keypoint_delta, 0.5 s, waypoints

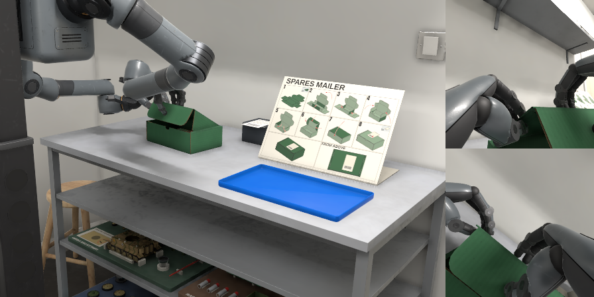R -180 362 1790, 24 92 30, 57 -39 72, 43, tips 17 17 124, 26 77 125, 6 76 125, -15 75 121. L -213 376 1887, 85 37 -37, -52 70 -49, 0, tips 15 -38 123, 24 -52 123, 6 -56 122, -14 -58 120. Base. Camera 1307, 1 28 96, 100 -2 0

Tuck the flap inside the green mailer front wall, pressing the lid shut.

R503505500511493515497498499t500508499i500496499m500497499r500495500 L501501500496503496501497501t509470485i500503498m500511494r500504498 B500500500
